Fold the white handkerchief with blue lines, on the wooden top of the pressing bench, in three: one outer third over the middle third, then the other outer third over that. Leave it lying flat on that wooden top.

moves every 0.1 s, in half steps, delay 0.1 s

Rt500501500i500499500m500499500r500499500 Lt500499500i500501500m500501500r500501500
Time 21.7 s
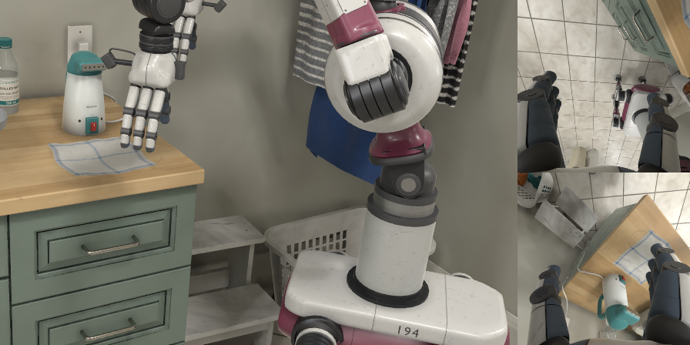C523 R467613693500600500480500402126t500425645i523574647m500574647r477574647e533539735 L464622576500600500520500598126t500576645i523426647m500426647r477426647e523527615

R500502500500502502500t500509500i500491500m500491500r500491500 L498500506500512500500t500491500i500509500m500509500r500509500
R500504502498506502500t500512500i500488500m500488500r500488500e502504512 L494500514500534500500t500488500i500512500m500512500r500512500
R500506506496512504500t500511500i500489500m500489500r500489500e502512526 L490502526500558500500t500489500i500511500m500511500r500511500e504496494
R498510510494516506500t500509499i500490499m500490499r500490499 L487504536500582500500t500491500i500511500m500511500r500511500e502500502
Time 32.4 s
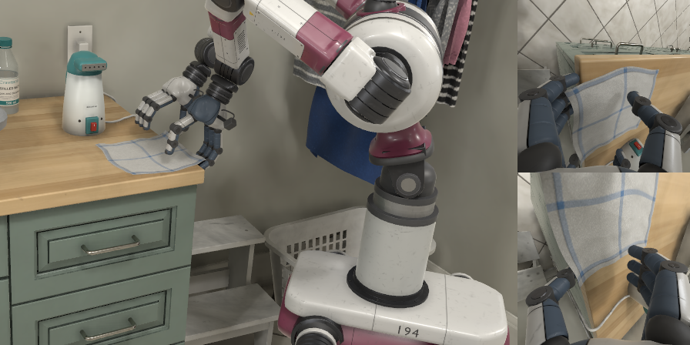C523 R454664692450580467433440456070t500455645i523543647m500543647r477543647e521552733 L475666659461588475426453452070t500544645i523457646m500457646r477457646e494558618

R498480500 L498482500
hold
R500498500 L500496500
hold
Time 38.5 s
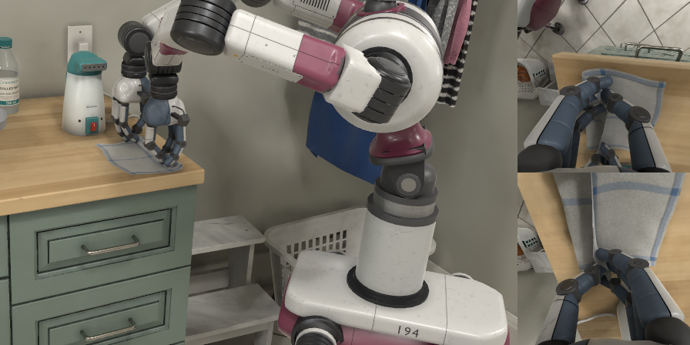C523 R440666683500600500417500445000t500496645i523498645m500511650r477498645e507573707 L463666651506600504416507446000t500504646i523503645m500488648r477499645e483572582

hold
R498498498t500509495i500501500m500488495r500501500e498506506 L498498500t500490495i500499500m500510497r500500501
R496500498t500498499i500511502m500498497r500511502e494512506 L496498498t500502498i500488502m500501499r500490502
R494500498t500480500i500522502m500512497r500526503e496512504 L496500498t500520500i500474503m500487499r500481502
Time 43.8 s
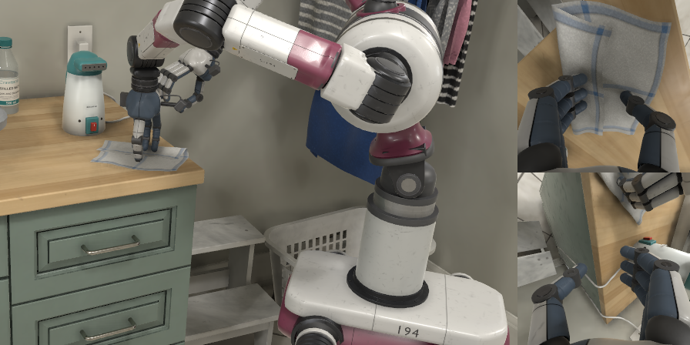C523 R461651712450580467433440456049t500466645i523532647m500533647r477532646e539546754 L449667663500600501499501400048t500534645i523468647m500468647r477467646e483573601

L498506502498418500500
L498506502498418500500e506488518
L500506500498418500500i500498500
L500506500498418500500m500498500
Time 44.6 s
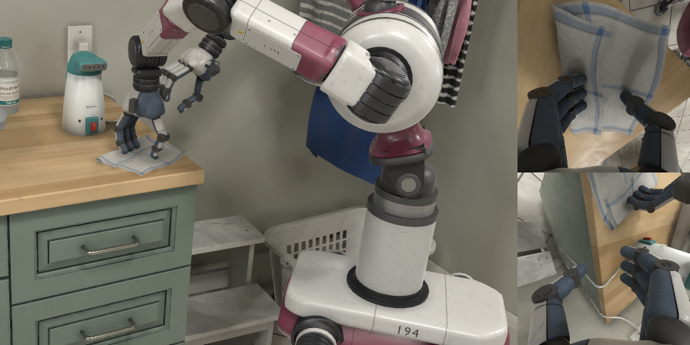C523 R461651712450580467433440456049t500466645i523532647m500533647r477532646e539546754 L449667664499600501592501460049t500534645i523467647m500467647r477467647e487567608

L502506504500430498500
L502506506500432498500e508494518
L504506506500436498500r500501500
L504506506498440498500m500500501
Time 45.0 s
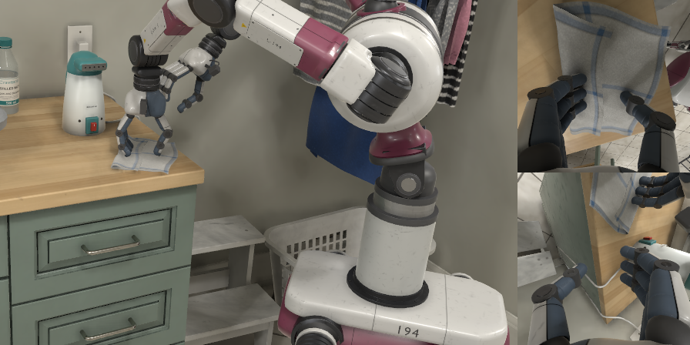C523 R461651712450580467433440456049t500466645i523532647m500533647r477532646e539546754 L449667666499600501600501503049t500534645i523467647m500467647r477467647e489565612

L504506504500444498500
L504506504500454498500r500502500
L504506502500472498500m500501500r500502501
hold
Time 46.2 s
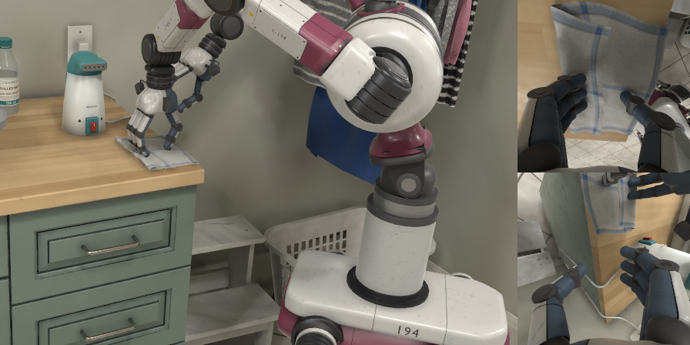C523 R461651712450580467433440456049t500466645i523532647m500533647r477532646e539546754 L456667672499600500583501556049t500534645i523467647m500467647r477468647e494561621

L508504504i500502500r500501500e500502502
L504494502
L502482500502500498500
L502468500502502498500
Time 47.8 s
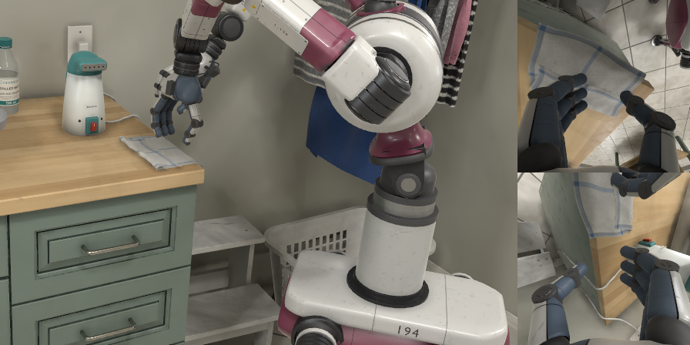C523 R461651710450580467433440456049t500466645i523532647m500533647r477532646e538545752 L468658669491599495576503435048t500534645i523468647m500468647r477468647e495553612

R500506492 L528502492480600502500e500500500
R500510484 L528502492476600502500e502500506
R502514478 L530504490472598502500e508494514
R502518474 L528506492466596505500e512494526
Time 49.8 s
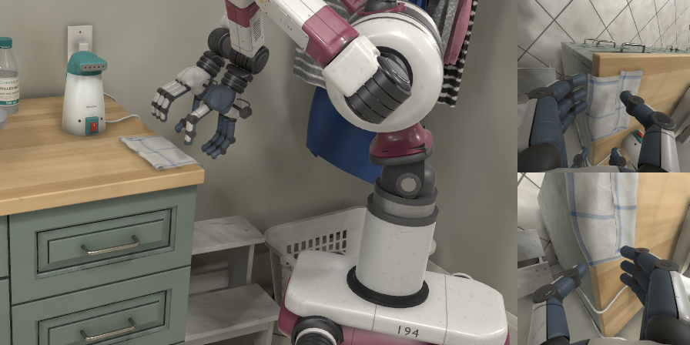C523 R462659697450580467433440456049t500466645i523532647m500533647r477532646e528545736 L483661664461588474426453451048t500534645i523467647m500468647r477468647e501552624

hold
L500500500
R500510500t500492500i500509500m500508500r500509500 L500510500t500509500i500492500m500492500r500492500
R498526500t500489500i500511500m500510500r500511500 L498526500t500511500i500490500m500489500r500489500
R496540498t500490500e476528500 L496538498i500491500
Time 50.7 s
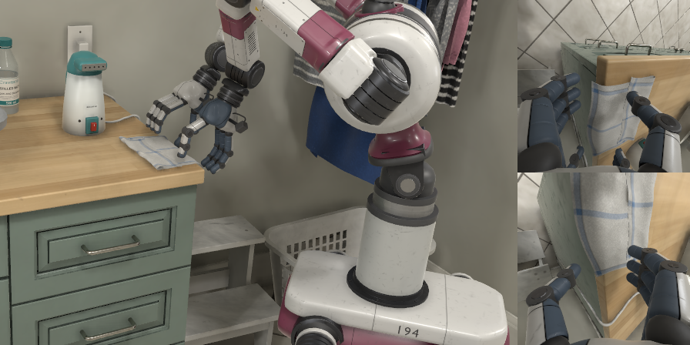C523 R460669696450580467433440456068t500456645i523542647m500542647r477543646e522552736 L481670663461588474426453451069t500544645i523458647m500457647r477457647e499557627

R476510482e486514486 L474510482
R478498486e492508490 L478498486
R486486490e502494496 L486488490
R492476494e506488496 L494480494
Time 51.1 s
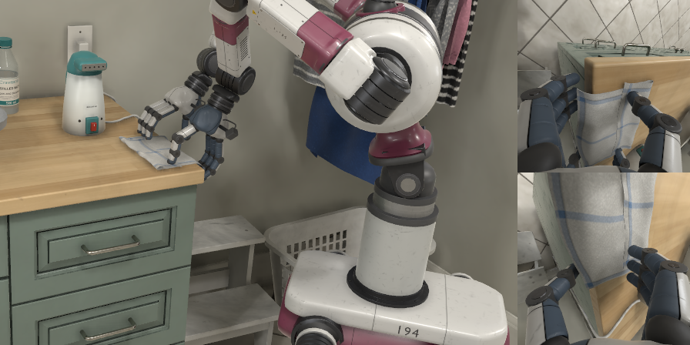C523 R456671693450580467433440456069t500456645i523543647m500543647r477543646e519556733 L477673660461588474426453451069t500544645i523458647m500457647r477457647e497559625

R496476498e510482498 L496478498
R496476500 L496476500
R498470498 L498474500
R500472498 L500474498
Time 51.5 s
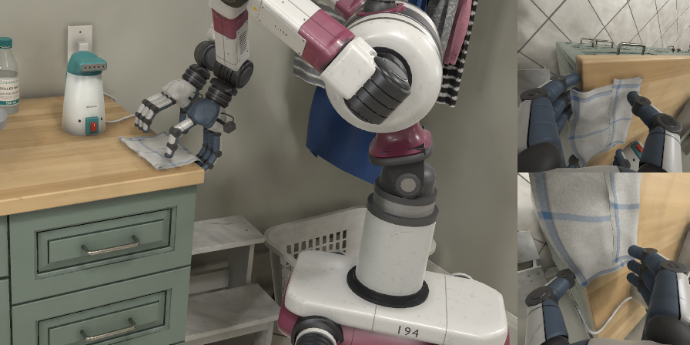C523 R454666692450580467433440456070t500455645i523543647m500543647r477543646e521553733 L475668659461588474426453451070t500544645i523457647m500457647r477457647e497556622

R498478498t500501500 L498476498
R496486498 L498484498
R498492500
hold
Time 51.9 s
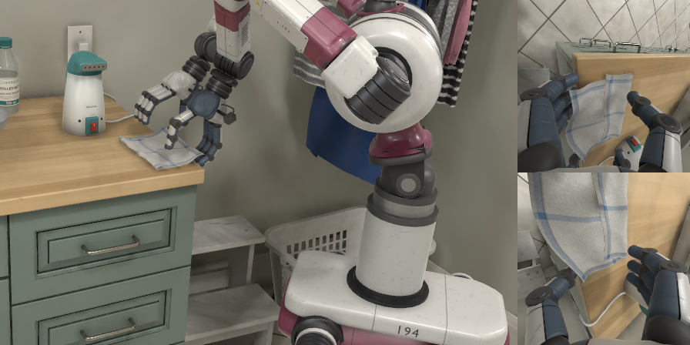C523 R453661692450580467433440456070t500455645i523543647m500543647r477543646e523550733 L475663659461588474426453451070t500544645i523457647m500457647r477457647e498552620

hold
hold
R502502500t500505500i500495500m500495500r500495500 L502500502t500495500i500505500m500505500r500505500
R504504502 L504502504
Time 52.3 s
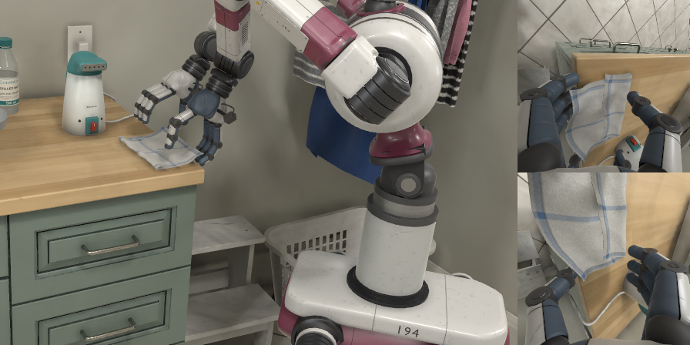C523 R453661692450580467433440456070t500455645i523543647m500543647r477543646e523549733 L475663659461588474426453451070t500544645i523457647m500457647r477457647e498552620

R504504504t500505500i500495500m500495500r500495500 L504504504t500495500i500505500m500505500
R504504504t500505500i500495500m500495500r500495500 L504504504t500495500i500505500m500505500r500505500
R504504502t500505500i500495500m500495500r500495500 L506502502t500495500i500505500m500505500r500505500
R504504502t500505500i500495500m500495500r500495500 L506502502t500495500i500505500m500505500r500505500
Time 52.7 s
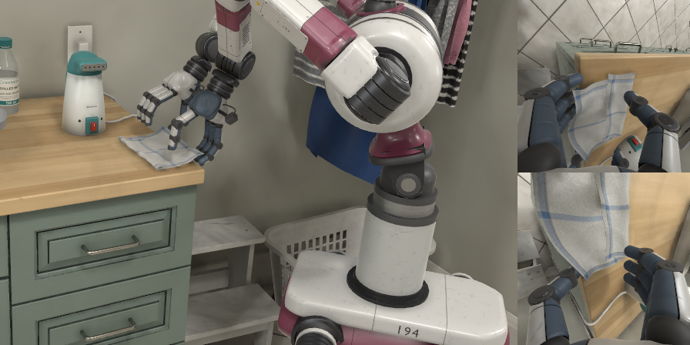C523 R454662693450580467433440456059t500460645i523537647m500537647r477537646e523550734 L476663659461588474426453451058t500539645i523463647m500463647r477462647e499553621

R504504502t500505500i500495500m500495500r500495500 L504504504t500495500i500505500m500505500r500505500
R504504504t500505500i500495500m500495500r500495500 L504504504t500495500i500505500m500505500r500505500
R506504504t500505500i500495500m500495500r500495500 L506504504t500495500i500505500m500505500r500506500
R506504504t500505500i500495500m500494500r500495500 L506502504t500495500i500506500m500505500r500506500
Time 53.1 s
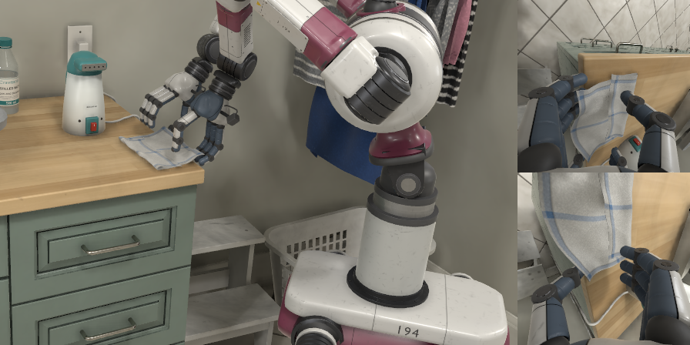C523 R455663693450580467433440456048t500466645i523531647m500531647r477531647e523550734 L477664660461588474426453451048t500534645i523469647m500468647r477468647e499553622

R504504502t500505500i500495500m500494500r500495500 L506502504t500495500i500506500m500505500r500506500
R504504502t500505500i500495500m500494500r500495500 L504504502t500495500i500506500m500506500r500506500
R504504504t500505500i500495500m500494500r500495500 L504504502t500495500i500506500m500506500r500506500
R504504504t500505500i500495500m500494500r500495500 L504504502t500495500i500506500m500506500r500506500
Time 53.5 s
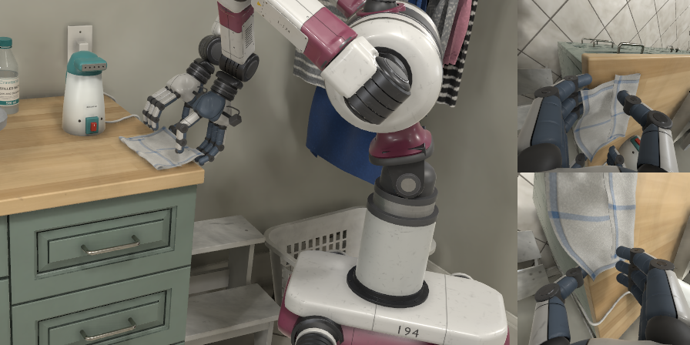C523 R456663694450580467433440456036t500471645i523526647m500524647r477526647e523550734 L478665661461588474426453451036t500528645i523475647m500474647r477475647e499553623

R504504504t500505500i500495500m500494500r500495500 L506502504t500495500i500506500m500506500r500506500
R504504502t500505500i500495500m500494500r500495500 L506502504t500495500i500506500m500506500r500506500
R504504502t500505500i500495500m500494500r500495500 L504502504t500495500i500506500m500506500r500506500
R506504502t500505500i500495500m500494500r500495500 L504504504t500495500i500506500m500506500r500506500
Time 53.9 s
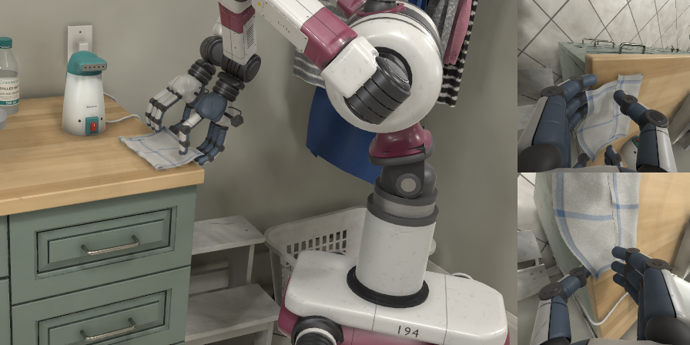C523 R457664694450580467433440456024t500476645i523520647m500518647r477520647e523550735 L479665661461588474426453451024t500523645i523482647m500481647r477482647e500554624

R506504502t500505500i500495500m500494500r500495500 L506504504t500495500i500506500m500506500r500506500
R504504504t500505500i500495500m500494500r500495500 L506504502t500495500i500506500m500506500r500506500
R504504504t500505500i500495500m500494500r500495500 L506504502t500495500i500506499m500506499r500506499
R504506502t500505500i500495500m500494500r500495500 L504504504t500495500i500506499m500506499r500506499
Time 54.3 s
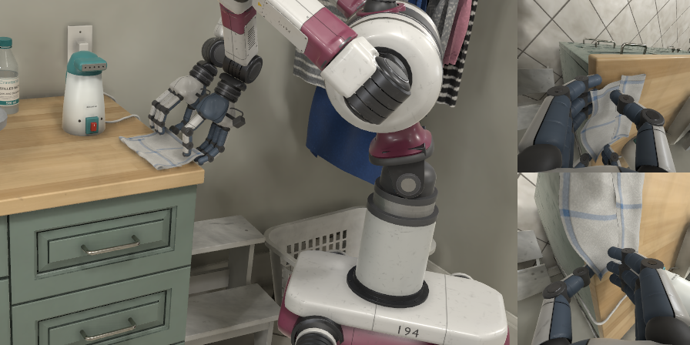C523 R458665695450580467433440456012t500481645i523514647m500511647r477514647e523550735 L480666662461588474426453451012t500518645i523489647m500488647r477488647e500554625

R504506502t500505500i500495500m500494500r500495500 L504502504t500495500i500506500m500506500r500506500
R504504502t500505500i500495500m500494500r500495500 L504502502t500495500i500505500r500505500
R504502502t500505500i500495500m500494500r500495500 L504502502t500495500i500505500m500504500r500505500
R502500502t500505500i500495500m500495499r500495500 L502500502500500498500t500495500i500505500m500505500r500506500
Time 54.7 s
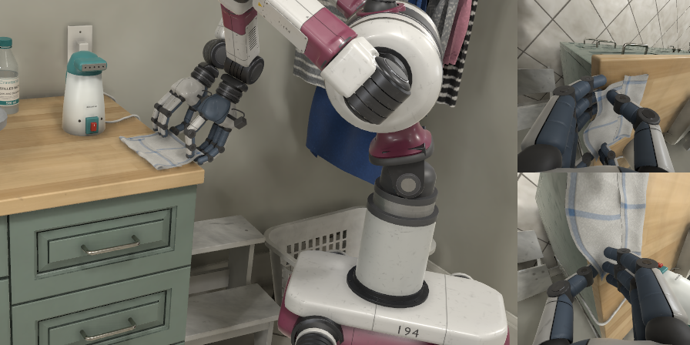C523 R459666695450580467433440456000t500487645i523509647m500505647r477509647e523551735 L481666663461588474426453451001t500513645i523495647m500494647r477495647e500554626

R494490498506500492500t500506500i500494500r500495500 L494490498504500492500t500495500i500504500m500505500
R486480492512500482500i500494500r500495500 L488480492508500486500t500494500m500506500
R484472486514500478500t500502499i500495500r500495500 L484474486512500484500e475490430
R486474488514500480500t500506497i500498499m500493497r500498499 L484474488512500486500t500495498i500502499m500505498r500502499
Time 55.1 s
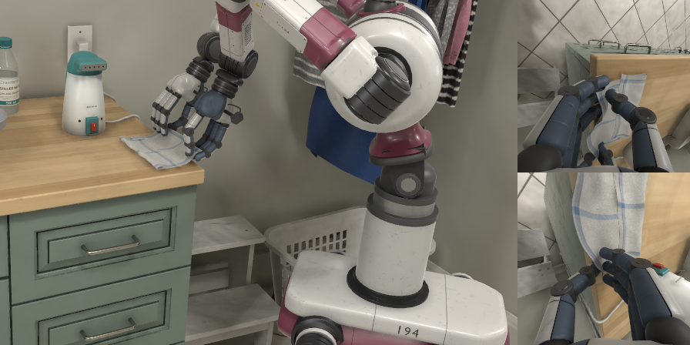C523 R458663695457586472429448453000t500489646i523503647m500505648r477503647e523549733 L480664662467592478423460450000t500511646i523499647m500494649r477499647e498553621

R490484494508500488500t500510496i500497498m500491497r500497498 L490484494506500490500t500492496i500503498m500508496r500503498
R496494498504500494500t500512495i500497498m500490496r500497498 Lt500488494i500505498m500510495r500505498
L500500500500500500500
hold
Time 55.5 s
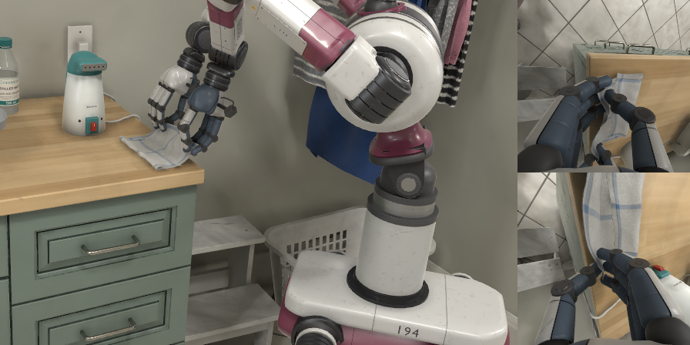C523 R456661694464590476425457450000t500490646i523499645m500506649r477500645e523547729 L478661661472594481421467448000t500509646i523503645m500494649r477503645e495553613

hold
hold
hold
R502500502
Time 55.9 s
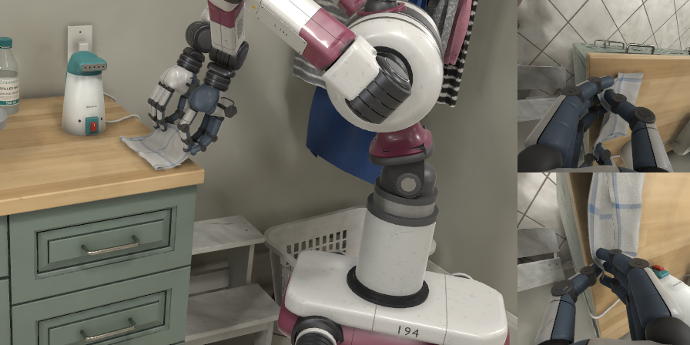C523 R456661694464590476425457450000t500490646i523499645m500506649r477499645e523547728 L478661661472594482421466448000t500509645i523504645m500494649r477504645e495553612

L500500500
hold
hold
R488492492506500492500 L490492494506500492500
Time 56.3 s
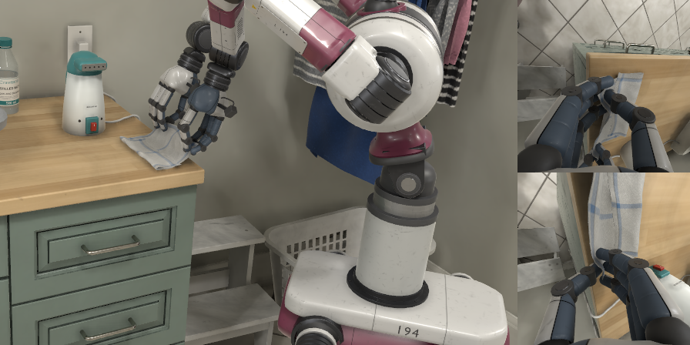C523 R456661694464590476425457450000t500490646i523499645m500506649r477499645e523547728 L478661661472594482421466448000t500509645i523504645m500494649r477504645e495553613

R478486484512500482500 L482486486512500482500
R468488476518500474500 L472488480516500474500
R464496477520500470500 L470494480518500472500
R462504477520500470500 L468504480518500472500
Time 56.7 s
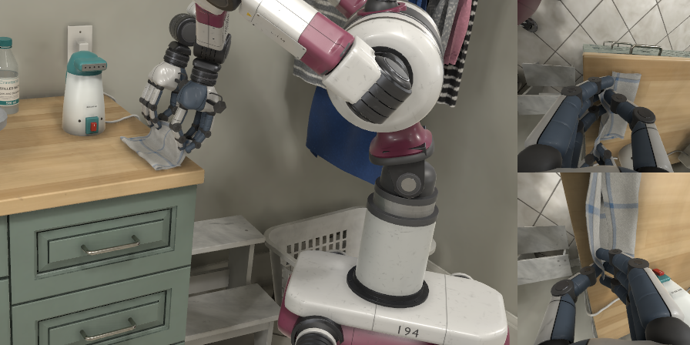C523 R452659691477596485420473447000t500490646i523499645m500506649r477499645e521548723 L474659658485598490418482446000t500509645i523504645m500494649r477504645e492554602

R466512475518500472500 L470512478518500476500
R472518476516500478500 L474518480514500480500
R476520482512500484500e470560468 L478520486510500486500
R482520488508500490500e478550482 L484520490508500490500
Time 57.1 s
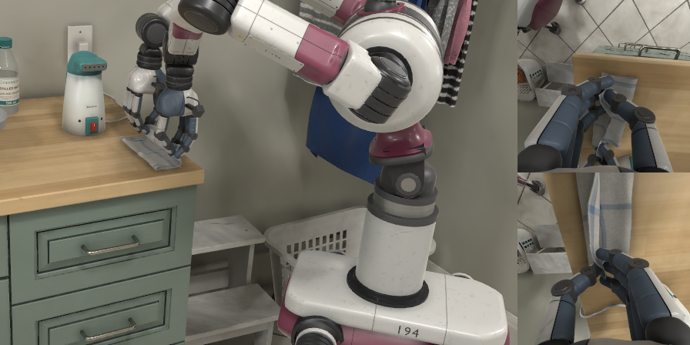C523 R445661686496600497417495445000t500490645i523499645m500506649r477499645e512560711 L469662654502600501416502445000t500509645i523504645m500493649r477504645e486563588

R486520492504500494500e484540490 L490520492
Re492520496 L494510494502500498500
R498504498
R500500500 L500500502
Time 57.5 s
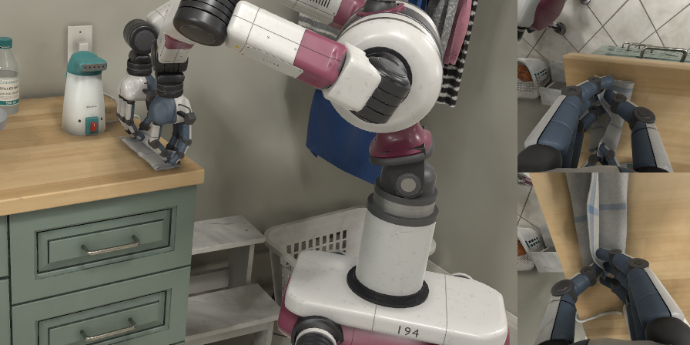C523 R443664685500600500416500445000t500490645i523499645m500506649r477499645e509568709 L466665653506600504417507445000t500508645i523504645m500493649r477504645e485568584

hold
L500502500
Lt500490496
R498500500t500503497i500507501m500497497r500507501 L500500498t500497497i500492501m500503497r500492501
R496500498t500489500i500519502m500513499r500519502 L496498498t500513500i500482502m500488499r500483502
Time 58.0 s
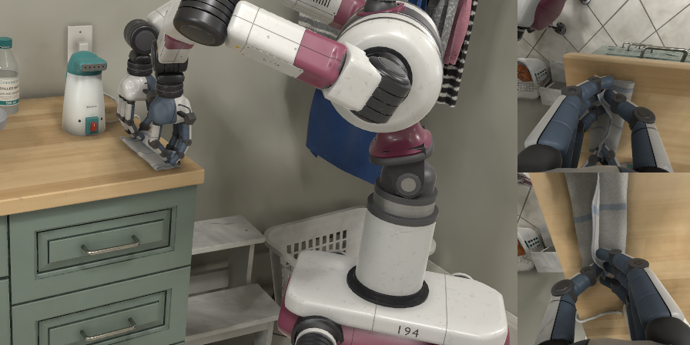C523 R443664685500600500416500445000t500490645i523499645m500506649r477499645e509568709 L467665653506600504417507445000t500508645i523504645m500493649r477504645e485568585

R494498496t500477500i500531502m500524499r500524502 L494498498t500524500i500471502m500478498r500471502
R494498496t500475500i500526501m500523499r500527501e496510504 L494496498t500526500i500469501m500480499r500469501
R496496496t500482500i500519500m500518499r500519500e494510506 L496496496t500518500m500482499
R496496498m500509499e496508506 L494496496
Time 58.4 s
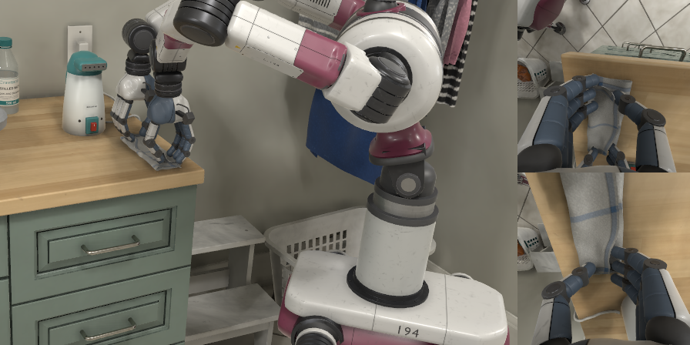C523 R442664684500600500416500445031t500475645i523523647m500524648r477521647e508569709 L466664652506600504417507445030t500525645i523480647m500477647r477480647e485568584

R494490496e496504500 L494492494i500495500m500495500
R492486494t500499500m500501500r500502500e498504496 L494486494m500498500
R494480494 L494480496
R494476496 L494474496
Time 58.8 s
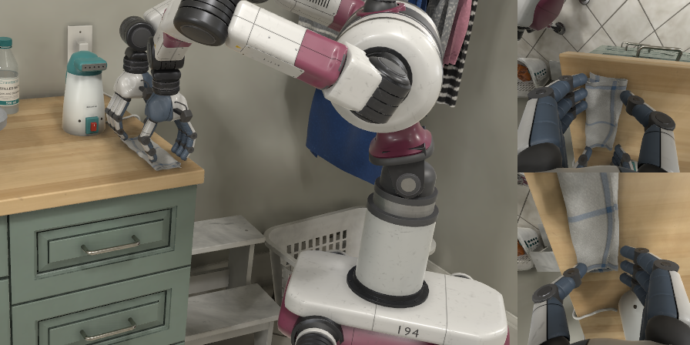C523 R441662683500600500416500445049t500466645i523532647m500532647r477532647e508571709 L464663651506600504417507445048t500534645i523468646m500468647r477468647e485567583

R496468498 L496468498e504492488
R498458500 L498460498
R504450506 L506452502
R512448514 L518448506
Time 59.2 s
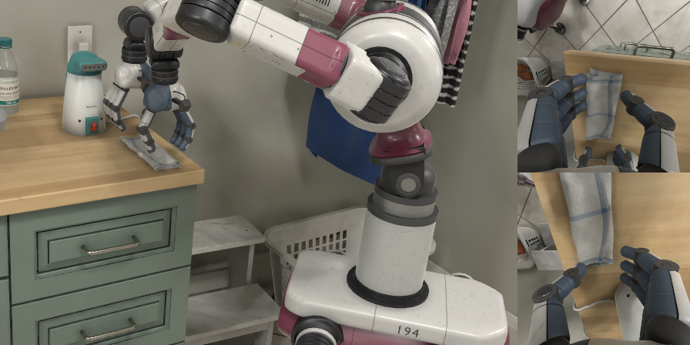C523 R440656683500600500416500445049t500466645i523532647m500532647r477532647e509568709 L463656651506600504417507445048t500534645i523468647m500468647r477468647e486565581

R522452524 L532450512
R531456534 L542456513
R537462541 L552462517
R541466545 L558468519
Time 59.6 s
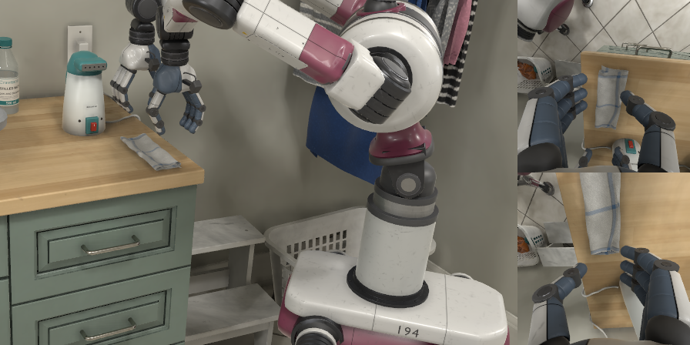C523 R444645687499600500416499445049t500466645i523532647m500532647r477532647e514558714 L469646653506600504417507445049t500534645i523468647m500468647r477468647e489558580

R539476543 L554476519
R533484536 L544484515
R520492522 L526492510
hold
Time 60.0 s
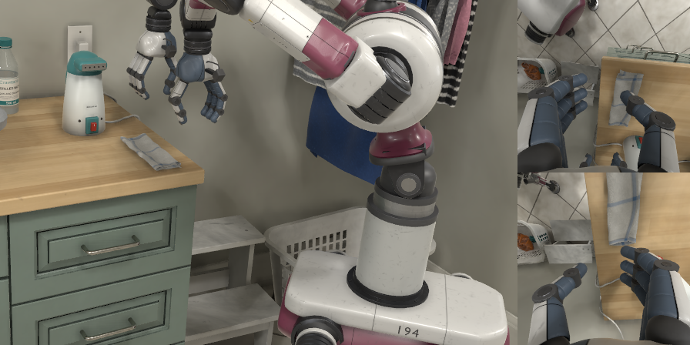C523 R452640696499600499416499445049t500466645i523532647m500532647r477532647e520549722 L481640657505600504417507445049t500534645i523468647m500468647r477468647e492552582

L500500500
Le496508494
L500500500
hold
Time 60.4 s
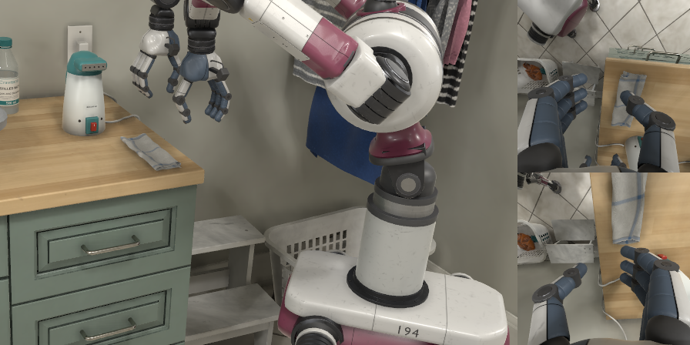C523 R453639697500600500416499445049t500466645i523532647m500532647r477532647e521548723 L482640657506600504417507445049t500534645i523468647m500468647r477468647e492552582

hold
hold
hold
R500498500 L502496500
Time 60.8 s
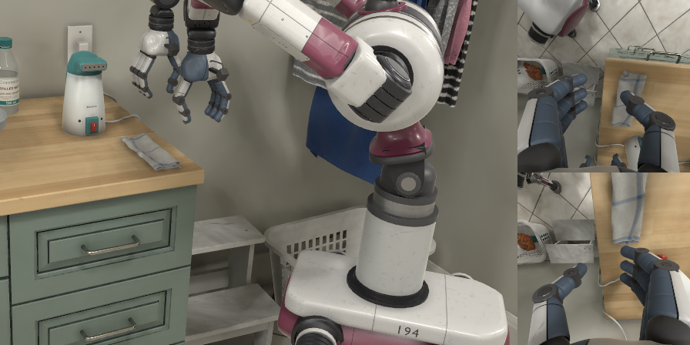C523 R453640697500600500416500445049t500466645i523532647m500532647r477532647e521548723 L482640657506600504417507445049t500534645i523468647m500468647r477468647e492552582

L500498500
hold
hold
hold
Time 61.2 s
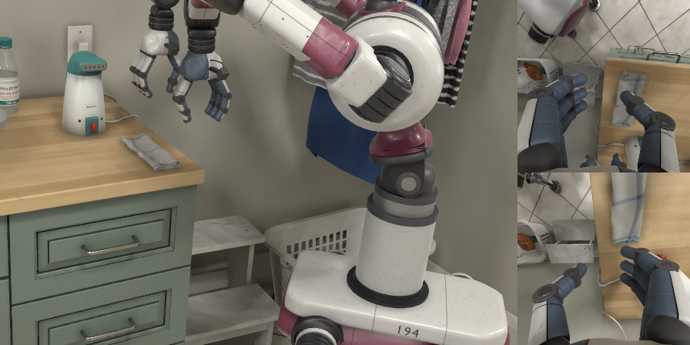C523 R453639697500600500416500445049t500466645i523532647m500532647r477532647e521548723 L482640657506600504417507445049t500534645i523468647m500468647r477468647e492552582

hold
hold
hold
hold
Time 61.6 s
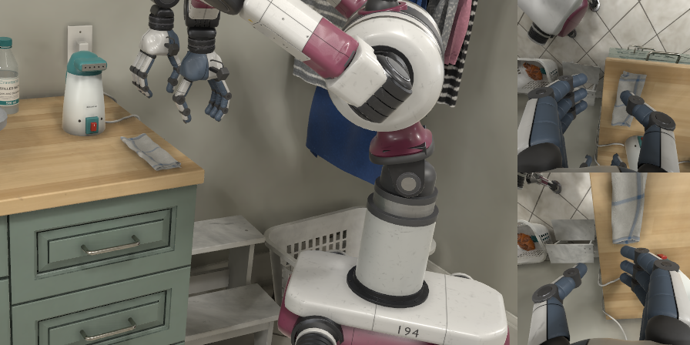C523 R453639697500600500416500445049t500466645i523532647m500532647r477532647e521548723 L482640657506600504417507445049t500534645i523468647m500468647r477468647e492552582

hold
hold
hold
hold
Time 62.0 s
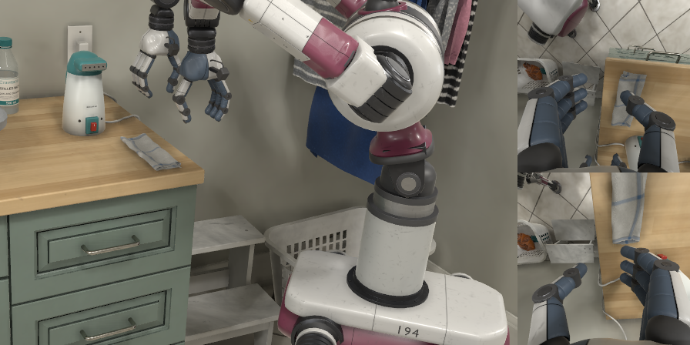C523 R453639697500600500416500445049t500466645i523532647m500532647r477532647e521548723 L482640657506600504417507445049t500534645i523468647m500468647r477468647e492552582

done
